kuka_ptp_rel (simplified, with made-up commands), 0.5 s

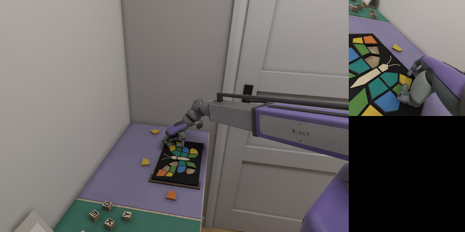R joints 8 74 202 43 -64 -77, 744 25 19, -4 11 -99, 59 81 6, 7, tips 18 28 104, 18 68 105, 7 32 71, -8 29 65, -17 31 57. Torso joints 701. Base. Camera 93 599 650, 66 -59 -47, -65 -76 2

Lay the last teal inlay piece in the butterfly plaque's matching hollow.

PTP_REL {A1 2.73, A2 2.75, A3 14.0, A4 -6.81, A5 6.00, A6 4.63}
GRIP(23.4)
SET_thumb({thumb_x -0.7, thumb_y -7.4, thumb_z 2.0})
SET_index({index_x -0.9, index_y 7.3, index_z 0.1})
SET_middle({middle_x -1.0, middle_y 3.6, middle_z 11.2})
SET_ring({ring_x 0.2, ring_y 0.2, ring_z 8.6})
SET_little({little_x -0.6, little_y 1.5, little_z 10.8})
